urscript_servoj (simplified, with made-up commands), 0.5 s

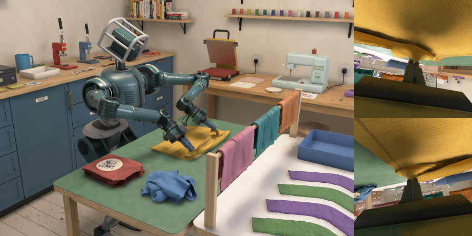R joints 98 38 -113 115 -150 67 -82, 560 -134 830, 81 1 -59, -1 100 0, 3. L joints 91 31 -104 114 33 -94 108, 536 141 841, 76 28 -58, -35 94 0, 3. Torso joints 250. Base. Camera 1361 -1491 1534, -51 79 -33, 84 55 0
right: servoj([1.7085, 0.6638, -1.9783, 2.0068, -2.6219, 1.1720, -1.4285])
right: rq_move(247)
left: servoj([1.5941, 0.5360, -1.8085, 1.9949, 0.5838, -1.6445, 1.8930])
left: rq_move(247)
set_torso([0.250])
set_base([0.000, 0.000, 0.0000])

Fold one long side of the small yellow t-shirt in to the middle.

right: servoj([1.7073, 0.6605, -1.9807, 2.0080, -2.6302, 1.1784, -1.4266])
right: rq_move(154)
left: servoj([1.5917, 0.5353, -1.8061, 1.9954, 0.5810, -1.6505, 1.9014])
left: rq_move(154)
